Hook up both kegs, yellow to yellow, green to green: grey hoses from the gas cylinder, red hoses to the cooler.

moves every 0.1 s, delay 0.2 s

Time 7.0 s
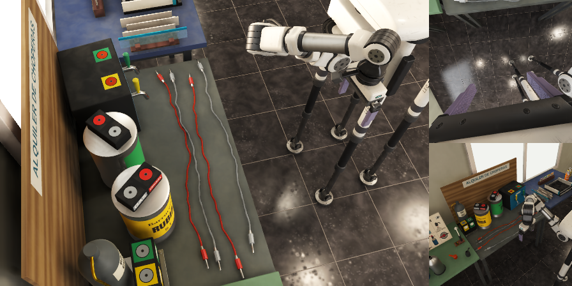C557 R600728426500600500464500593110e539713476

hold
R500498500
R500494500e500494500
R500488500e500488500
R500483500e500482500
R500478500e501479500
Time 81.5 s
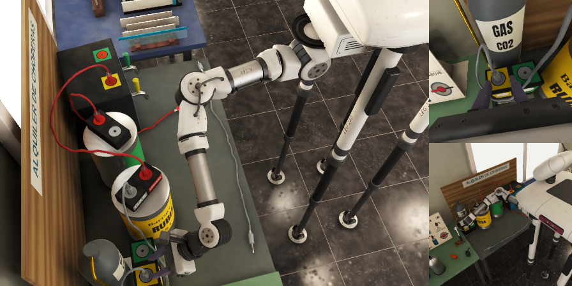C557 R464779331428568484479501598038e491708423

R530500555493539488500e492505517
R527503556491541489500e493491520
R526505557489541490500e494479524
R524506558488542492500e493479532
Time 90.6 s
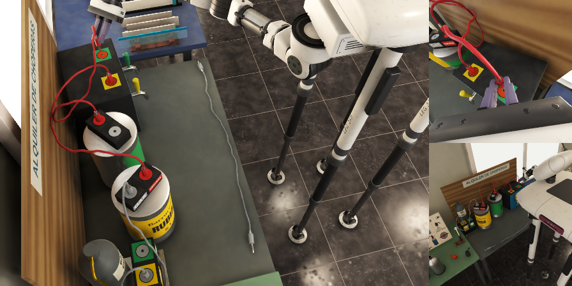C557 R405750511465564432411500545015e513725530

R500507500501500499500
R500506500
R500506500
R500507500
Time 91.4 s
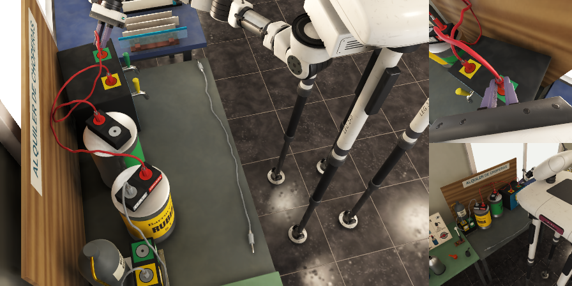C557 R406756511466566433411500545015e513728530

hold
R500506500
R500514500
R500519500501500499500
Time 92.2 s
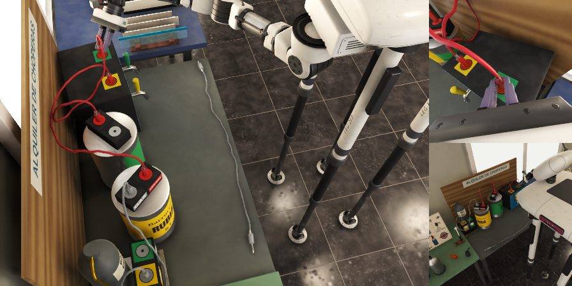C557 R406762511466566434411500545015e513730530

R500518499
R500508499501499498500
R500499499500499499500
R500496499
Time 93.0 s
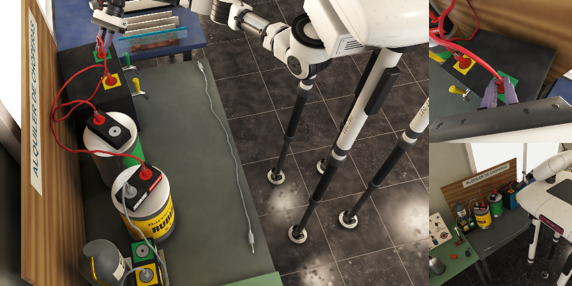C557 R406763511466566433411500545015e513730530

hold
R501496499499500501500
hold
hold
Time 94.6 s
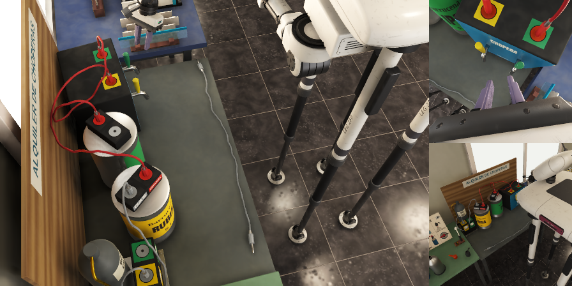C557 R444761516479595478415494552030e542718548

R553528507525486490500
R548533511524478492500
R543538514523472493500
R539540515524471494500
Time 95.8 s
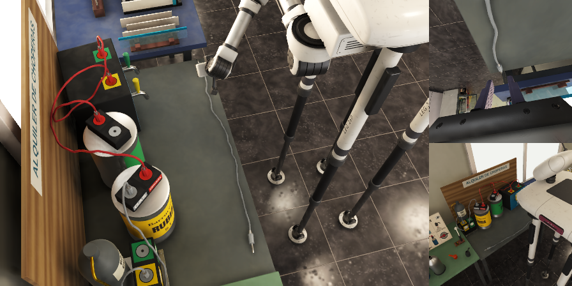C557 R496804530475571566406499466030e554709551

hold
R499501501
hold
hold
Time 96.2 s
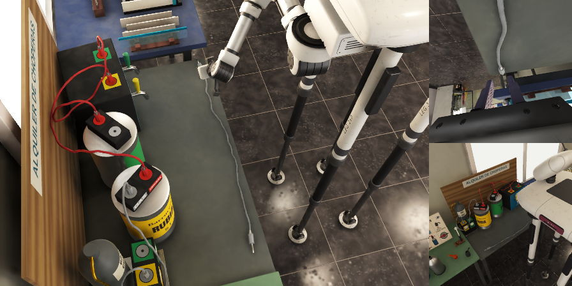C557 R496809535473568568407500463030e554712551

R495504511
R490509522
R488513527e501501500
R488516525e497505499
R491518517e496510501
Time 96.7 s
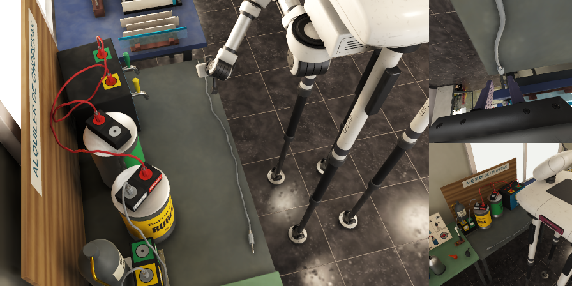C557 R494811540473568568407500463030e554712551

R496520509e497514500
R498517504e496513500
R499512502
R500507500
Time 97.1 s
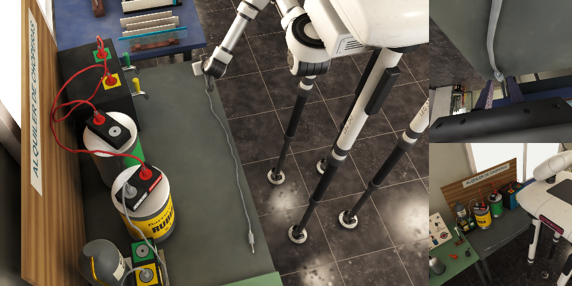C557 R490819547473568568407500463030e553716551

R501504500500500500500
hold
hold
R500504500499500499470
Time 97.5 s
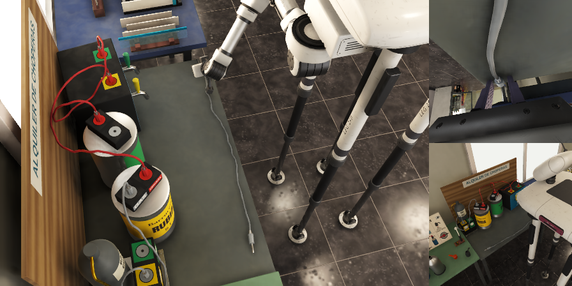C557 R490822548473568568407500463030e553718551

hold
hold
hold
hold
hold
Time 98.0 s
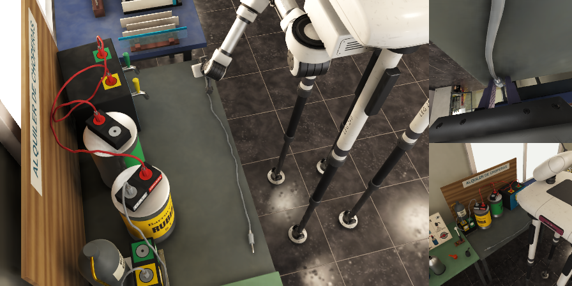C557 R489822548473568568407500463016e553718551

R501498500
R501488499
R499474497499501500500
R498465493498503500500
R498459487496504499500e502468498
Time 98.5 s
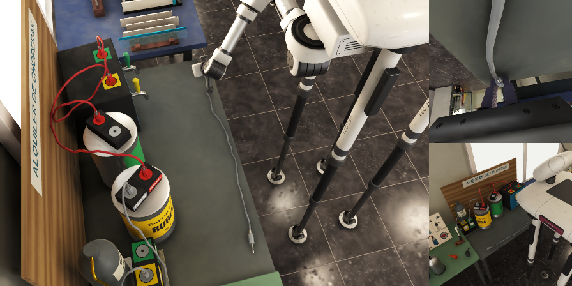C557 R489820547473568568407500463015e553716551

R496453482494505498500e501463496
R495451477492507498500e501465495
R495452473491508498500e501469494
R494453470490509498500
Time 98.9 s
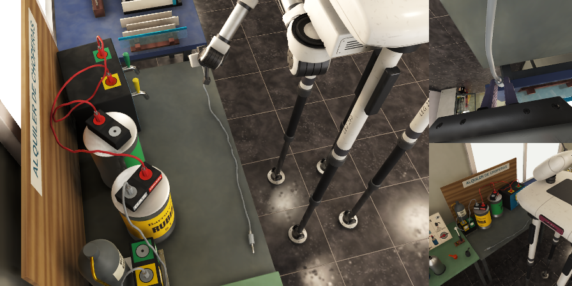C557 R488802542477573565405499468015e555703550

R494454468489509498500
R493455466488509499500e502496499
R492457465487510499500e499504501
R491458464486510499500e493499498
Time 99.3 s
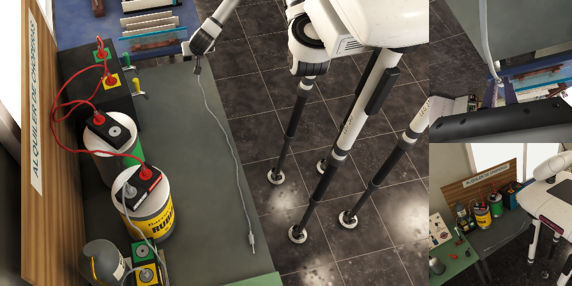C557 R486781530487582556402498480015e555691548

R488459462486509500500
R486460460486509500500
R484462459485508500500
R482464458484507501500
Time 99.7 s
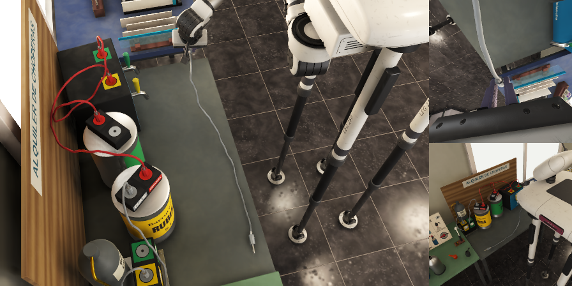C557 R482763514495592540400496495015e553690547

R479466456484507501500
R477469455483507502500
R475471454483506502500
R473473454483505503500
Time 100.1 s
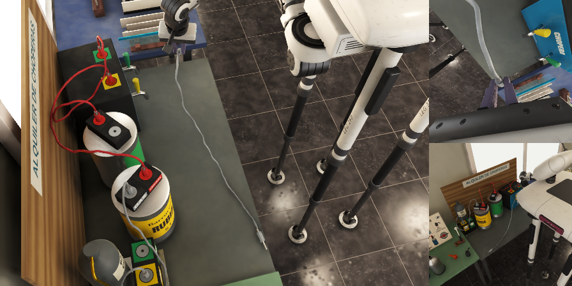C557 R474746496497598518400496507015e544688544

R472474453482505503500
R471477452482505504500
R471479451482505504500e475504487
R470482449482505504500e475505486
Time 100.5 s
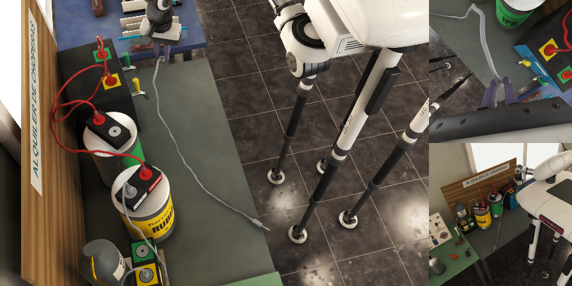C557 R463734476494600493402496517015e532689539

R470485448482506504500
R470489448481506504500
R470493448481506505500
R471500448482506505500
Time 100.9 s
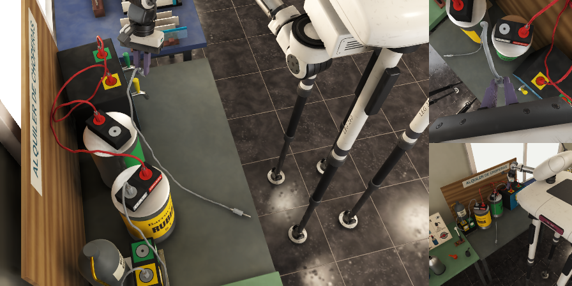C557 R450726454488594468403496526015e521691533

R472507449482506505500
R475515455484506504500
R481523466488505503500e485527491
R488526479493503503500
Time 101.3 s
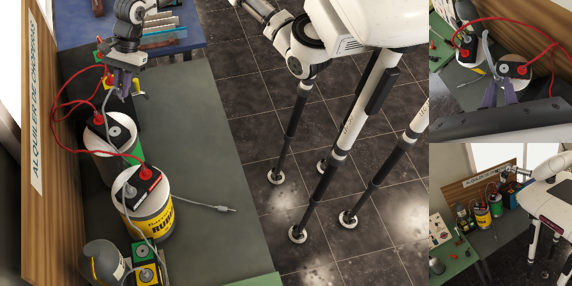C557 R437726432478581446406498535015e510699526

R494524490496501502500
R498517497
R499508500
hold
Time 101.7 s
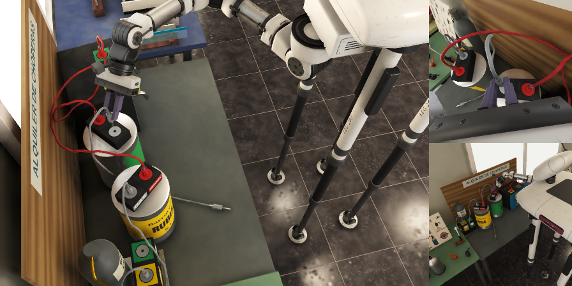C557 R431735421473573437408500540015e506708524

hold
R500504502
R500508503
R500508503
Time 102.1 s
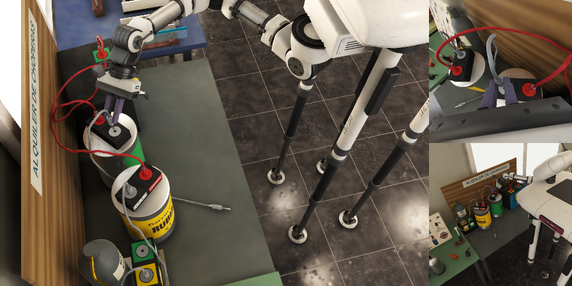C557 R431737421473573437408500540015e506709524

R500506501
R500506500
R500506500
R499507500
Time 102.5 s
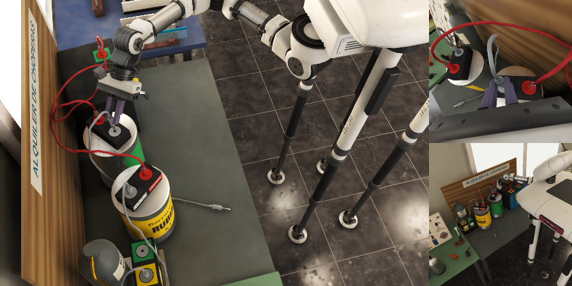C557 R431740422473573437408500540015e506711525

R500507500
hold
hold
hold
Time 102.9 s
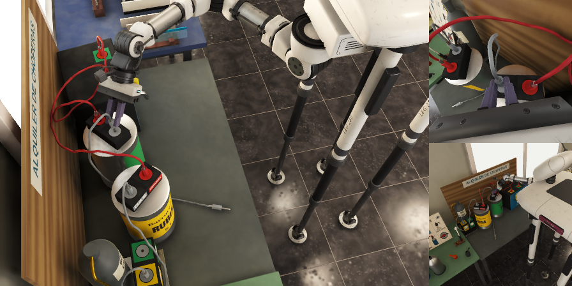C557 R431743422473573437408500540015e506712525

R500507500
R500514500
R500518501501500499500
R500519501502500499500
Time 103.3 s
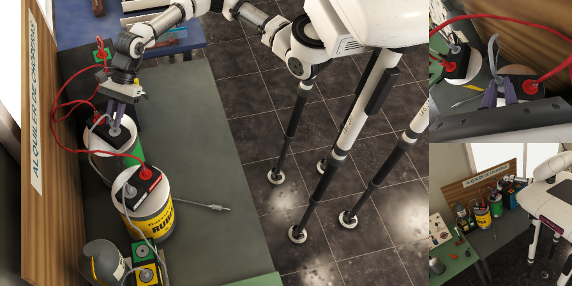C557 R431745422473573437408500540015e506713525

R500522501504500498500
R500520500
R500517501
R500515501
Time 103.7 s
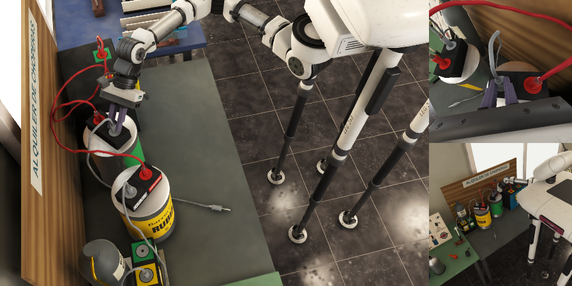C557 R431749422473573437408500540015e506715525

R500507500502500498500
R500498500500500499500
R500496500500500500500
hold
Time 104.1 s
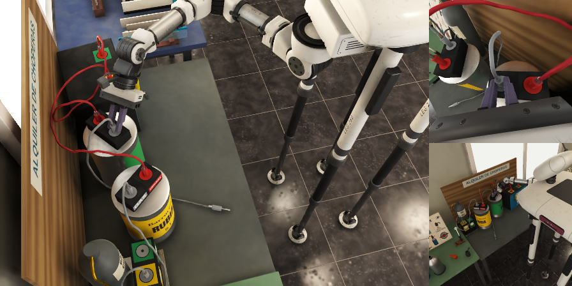C557 R431749422473573437408500540015e506715525

hold
R500496501499500501515
hold
hold
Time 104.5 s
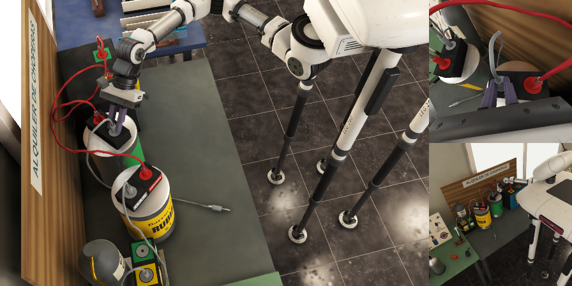C557 R431749422473573438408500540015e506714525

R501497501
hold
hold
R503498504501499500506
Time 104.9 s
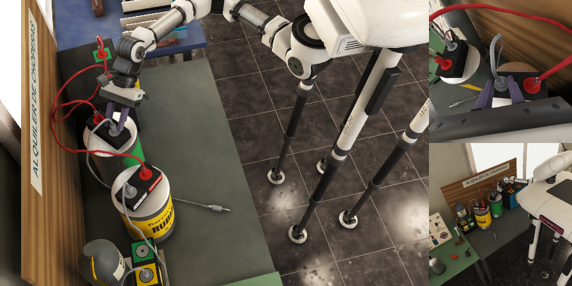C557 R431748422473573437408500540030e507714525

R508493510501497500500
R519490516504490501500
R534491519508478503500e511502513
R545496517511468506500
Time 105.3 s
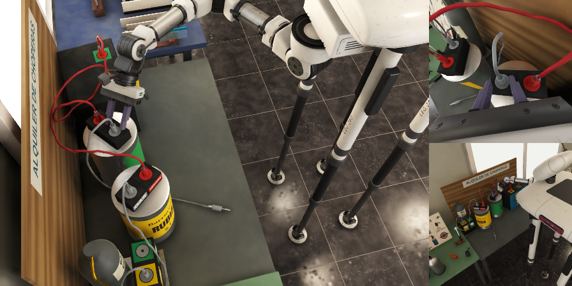C557 R433747424474573437407499538036e508714527

R551505512512462509500
R553513506512458511500
R554517502511456513500
R552520501509455514500
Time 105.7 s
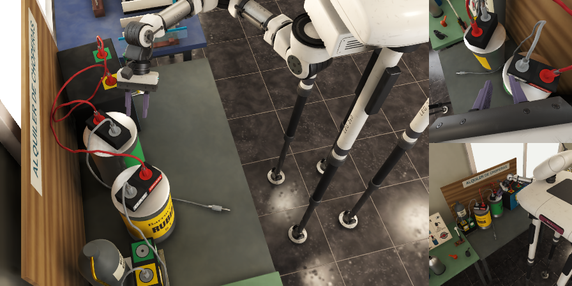C557 R450745431493581441401488496036e513714531

R548521500508455515500
R544521497506454516500e498513498
R540522495504454517500
R536523494502454518500
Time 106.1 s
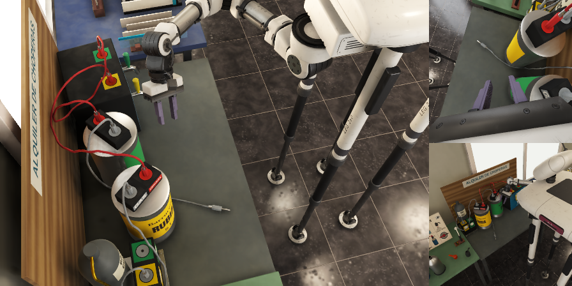C557 R472753431509589455429474435036e514717532

R531523494499453518500
R527523492497453518500
R523524490495453518500
R521524489493453517500e502527498
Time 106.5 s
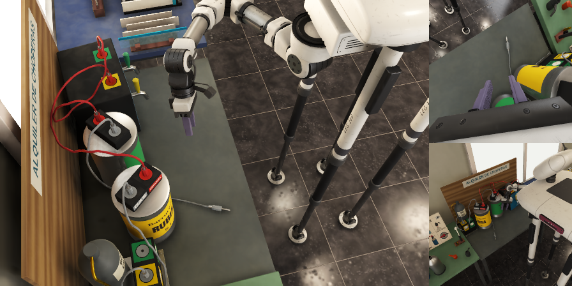C557 R488763429512593465496465406036e514724531

R520524489490454516500
R519525489488454514500
R519525488487454513500
R519526488486455513500
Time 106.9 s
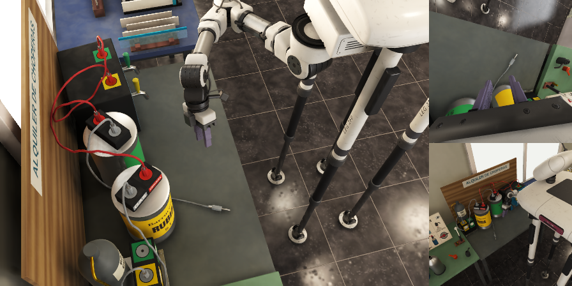C557 R497773424512592463565465432036e515735530

R518526488484456512500
R517526487482457509500
R516527487481457508500e507530490
R515528486481458506500e502529485
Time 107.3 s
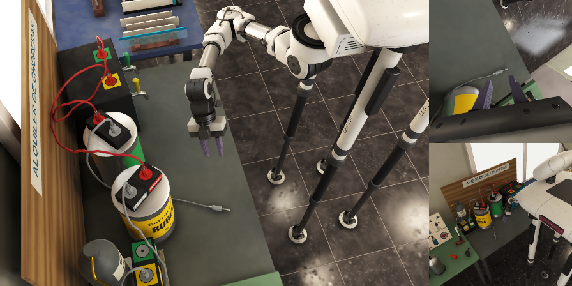C557 R506784419522587456596474496036e519747530

R513528484481460503500e495527478
R510529482483465501500e489524473
R506529480486471499500e485522469
R502526480490480499500
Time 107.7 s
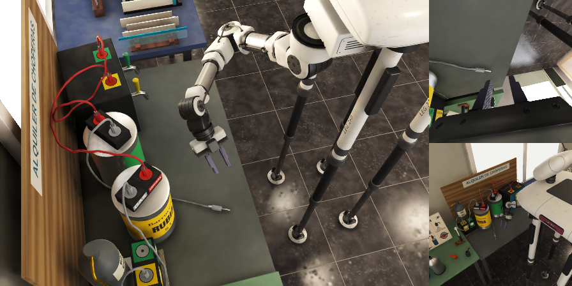C557 R512796412544576453580490559036e520759523

R499521482495489499500
R498513488498495500500
R498505495
hold
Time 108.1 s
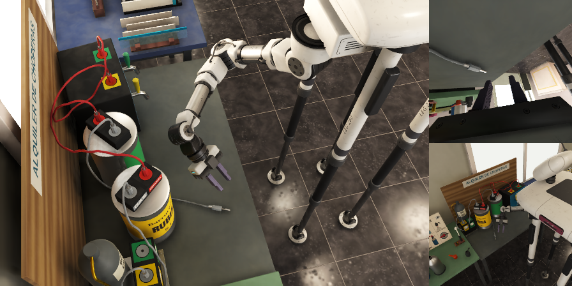C557 R513807404560568458558499582036e514767511

hold
hold
R495504489500500500504
R490509477
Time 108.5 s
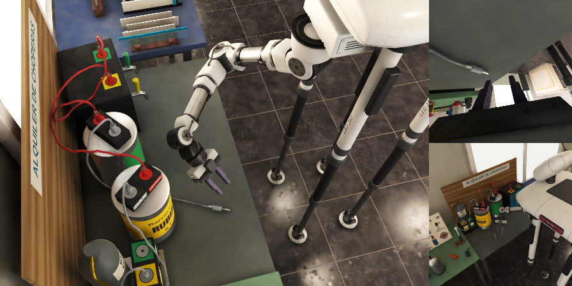C557 R513809403560568459557500582036e513767509

R487513471
R488515472
R493518480
R497520489
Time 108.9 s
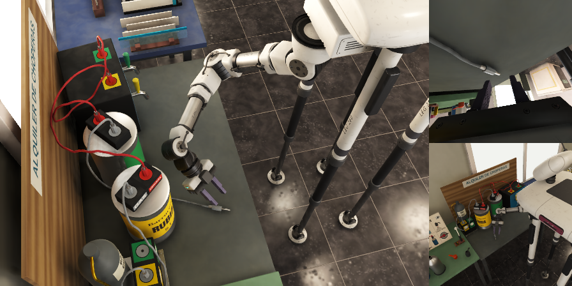C557 R509813393561568459556500583040e509768502

R499519496
R500514499
R501507500
hold
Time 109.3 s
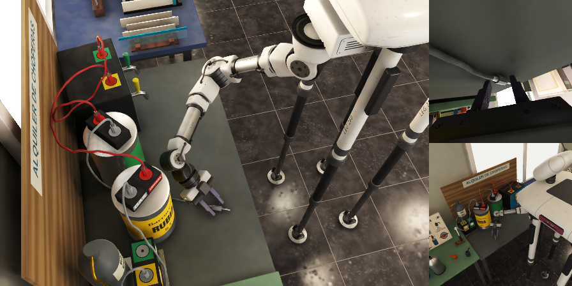C557 R508821389561568459556500583040e507771495

hold
R501504500501500500460
hold
hold
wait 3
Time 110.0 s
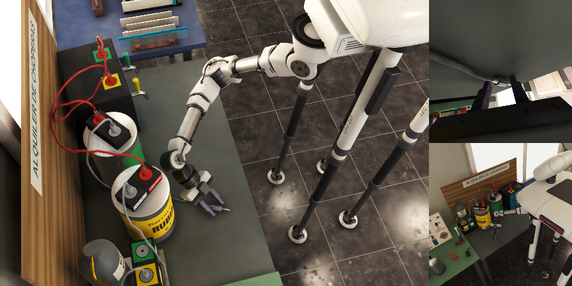C557 R508821389561568458557500582040e508771495

hold
hold
R502499501501500501500
R504490500502500502500
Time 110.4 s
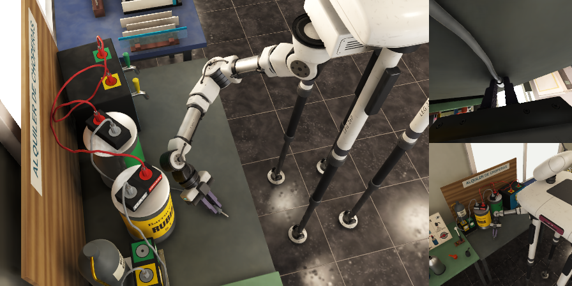C557 R507821389560568458557500582015e508771495

R505478497502500503500e494491501
R506469495503499505500e489486499
R505463492505498508500e481478494
R504457487508498511500e473470485
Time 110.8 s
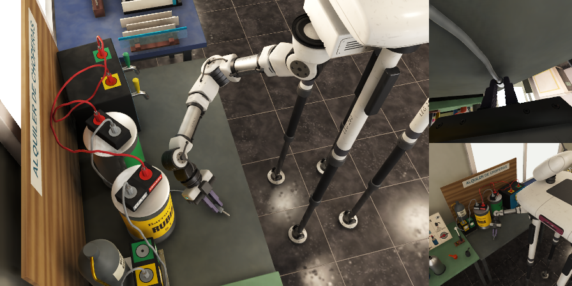C557 R509817388559570460557500582015e506769496

R503454483509498514500
R501454480510497516500
R498456477511496518500
R496457474512495520500
